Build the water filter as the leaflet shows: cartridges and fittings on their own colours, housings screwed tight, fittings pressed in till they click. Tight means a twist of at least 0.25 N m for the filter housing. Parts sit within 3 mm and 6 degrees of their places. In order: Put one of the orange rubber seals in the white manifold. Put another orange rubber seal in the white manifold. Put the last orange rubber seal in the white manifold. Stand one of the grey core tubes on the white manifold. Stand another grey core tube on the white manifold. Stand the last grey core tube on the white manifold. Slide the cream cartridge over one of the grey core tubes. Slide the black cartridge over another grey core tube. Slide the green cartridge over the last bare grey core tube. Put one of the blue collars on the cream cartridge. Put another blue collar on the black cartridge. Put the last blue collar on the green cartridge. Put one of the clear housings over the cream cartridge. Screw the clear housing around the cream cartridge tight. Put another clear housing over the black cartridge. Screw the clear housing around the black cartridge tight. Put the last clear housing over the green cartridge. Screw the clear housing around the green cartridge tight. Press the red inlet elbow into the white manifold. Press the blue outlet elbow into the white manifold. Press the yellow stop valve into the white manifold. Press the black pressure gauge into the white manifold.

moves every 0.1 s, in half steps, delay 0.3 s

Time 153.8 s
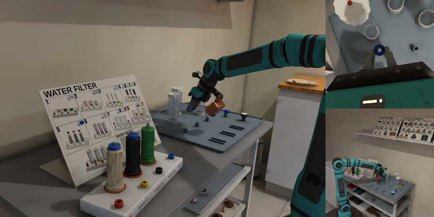C517 R536593563464587535569500572029

R448458359498462501500
R447460357498460501500
R447458357498460501500
R448458359498462501500
R450458358498464501500
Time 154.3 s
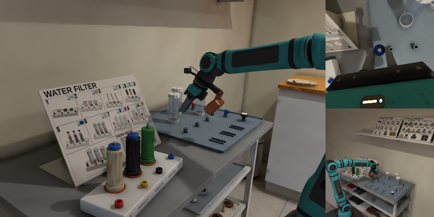C517 R525584531457587524548500588029

R450458358498464501500
R450460358498466501500
R450460358498470501500
R450460358498474501500
R450462360498480501500
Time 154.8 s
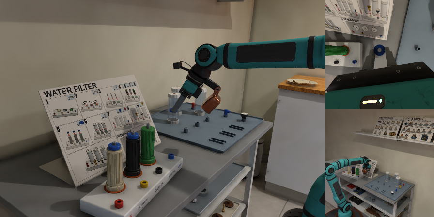C517 R513575499452587511521500598029

R454470372498484501500
R459478389
R471490419499494503500
R482500447
R490504474
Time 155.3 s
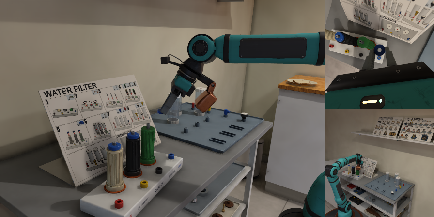C517 R502568468451587502504499600029

R497502488
hold
hold
hold
hold
